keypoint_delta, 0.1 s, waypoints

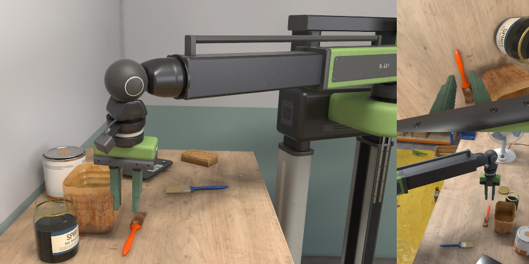R -137 348 712, -6 98 17, -100 -7 5, 26. Camera 1329, 0 27 96, 100 -2 0

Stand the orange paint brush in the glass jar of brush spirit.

R501538499498500503498499502
